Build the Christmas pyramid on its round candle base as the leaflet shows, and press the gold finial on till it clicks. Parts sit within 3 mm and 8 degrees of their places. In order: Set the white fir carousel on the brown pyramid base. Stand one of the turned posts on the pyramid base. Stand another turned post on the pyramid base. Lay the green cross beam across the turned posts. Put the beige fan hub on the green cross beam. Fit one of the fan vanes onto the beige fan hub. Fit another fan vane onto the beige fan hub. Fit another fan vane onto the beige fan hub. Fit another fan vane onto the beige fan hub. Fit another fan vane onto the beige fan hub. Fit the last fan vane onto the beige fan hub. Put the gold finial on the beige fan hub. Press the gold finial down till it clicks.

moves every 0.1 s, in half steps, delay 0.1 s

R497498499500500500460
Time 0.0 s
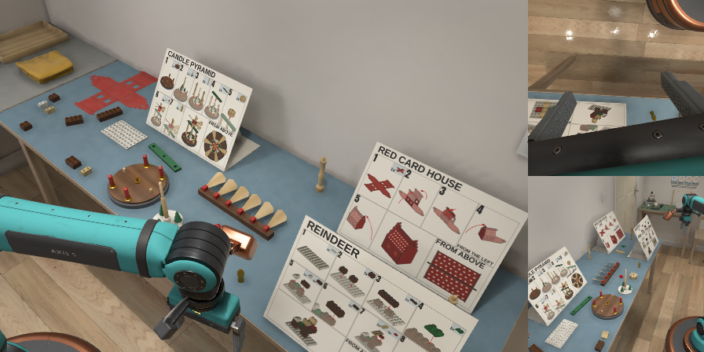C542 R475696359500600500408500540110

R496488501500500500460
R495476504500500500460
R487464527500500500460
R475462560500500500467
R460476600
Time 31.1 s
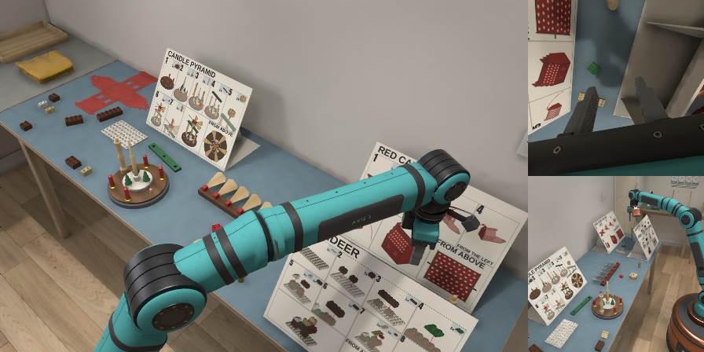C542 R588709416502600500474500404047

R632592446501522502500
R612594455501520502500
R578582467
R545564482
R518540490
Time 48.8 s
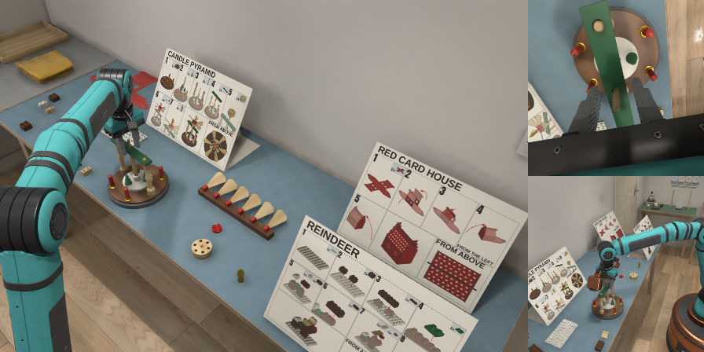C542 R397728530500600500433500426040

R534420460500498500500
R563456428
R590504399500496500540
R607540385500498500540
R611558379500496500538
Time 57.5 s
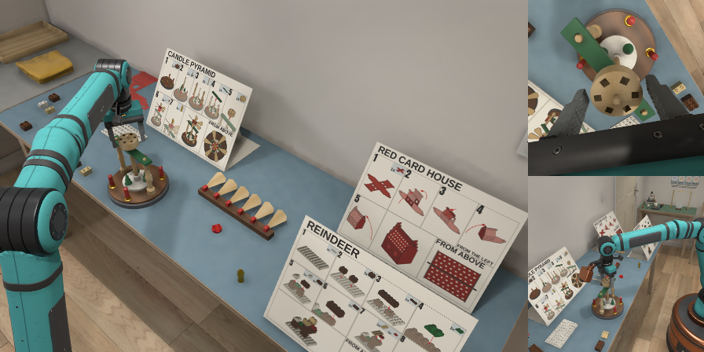C542 R397722530500600499407500462074

R510444497503506501500
R525410494503514501500
R560416490500532500500
R605456486500556500500
R638516484500574500460
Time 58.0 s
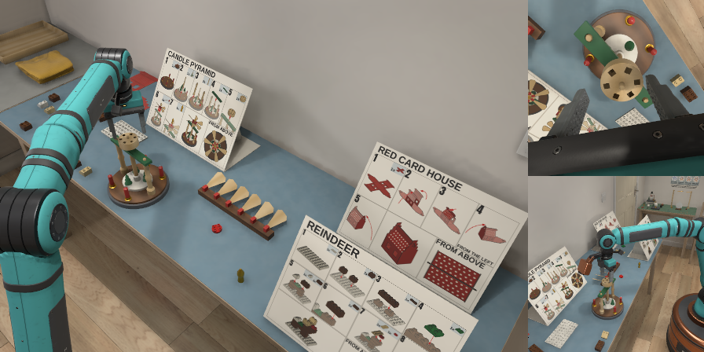C542 R400711530500600500405500468074

R653568481500582500460
R651598480500580500464
R645616482500578500500
R639626484500574500500
R637632482499574498500
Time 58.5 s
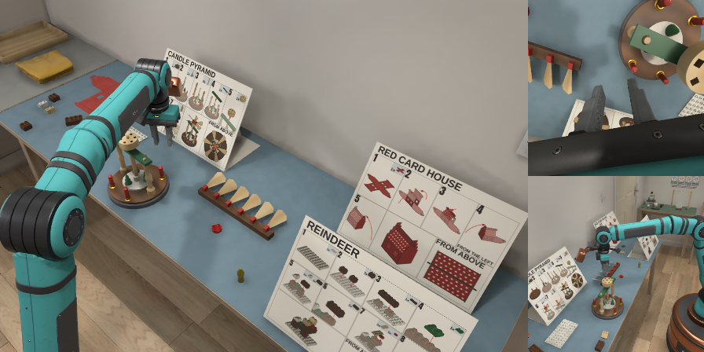C542 R430724526499600500403499523030

R629632483499568498500
R617632485501562497500
R590616487501548497500
R558594490501530497500
R530566495499516498500
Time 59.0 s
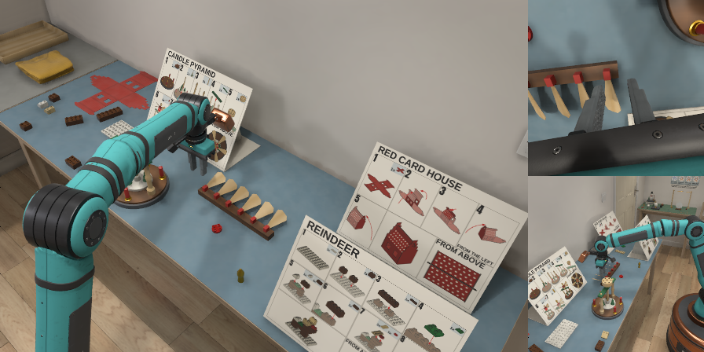C542 R451747524499600500419499559030

hold
hold
hold
hold
hold
R499498498
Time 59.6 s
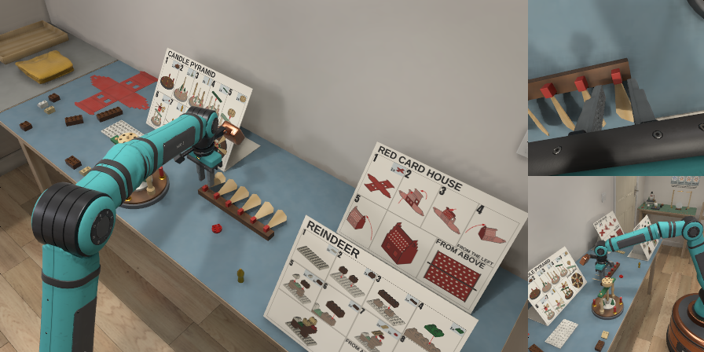C542 R454755523500600500423500564030

hold
R497498499
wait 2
R497512499
R498526501500502500500
R498538501
R498540501
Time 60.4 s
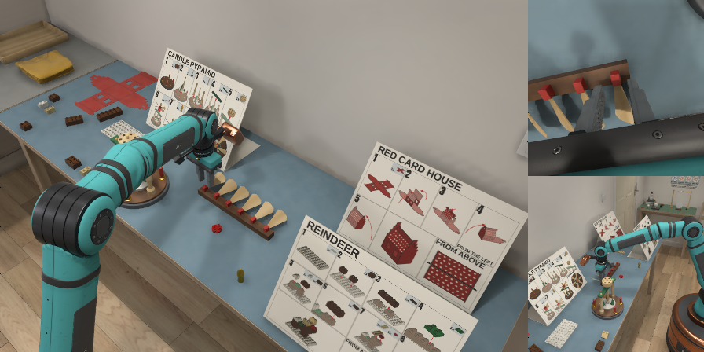C542 R454757523500600500423500564030

R497530499
R499516498502500499470
R499504498
hold
hold
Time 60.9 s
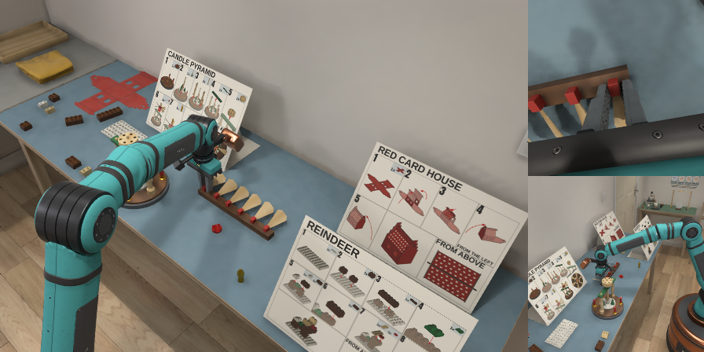C542 R454762524500600500424500565012

R499494498
R499482498
R496462499
R482424503500496500500
R463392508500492500500
